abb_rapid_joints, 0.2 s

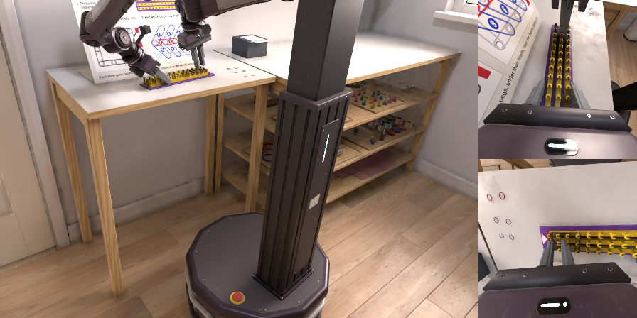R joints 13 -7 -42 62 61 -83 -18, 429 -73 847, 0 -25 -97, 0 97 -25, 14. L joints 20 16 -20 44 -69 -13 153, 434 87 820, 0 -74 -68, -100 0 0, 50. Torso joints 923. Base. Camera -565 760 1216, 58 -63 -51, -71 -70 7
T_ROB_R: MoveAbsJ [13.4,-6.8,-42.3,62.0,61.3,-82.6,-18.1], vmax, fine, tool0;
T_ROB_R: g_MoveTo 14.0;
T_ROB_L: MoveAbsJ [19.8,16.0,-19.5,43.7,-68.8,-13.0,152.9], vmax, fine, tool0;
T_ROB_L: g_MoveTo 50.0;
Set_torso [922.8];
Set_base [0.0,0.0,0.0];

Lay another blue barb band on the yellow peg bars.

T_ROB_R: MoveAbsJ [13.6,-6.8,-42.3,61.8,61.3,-82.7,-18.1], vmax, fine, tool0;
T_ROB_R: g_MoveTo 10.0;
T_ROB_L: MoveAbsJ [19.5,15.8,-20.2,42.8,-67.2,-13.7,152.1], vmax, fine, tool0;
Set_torso [921.8];
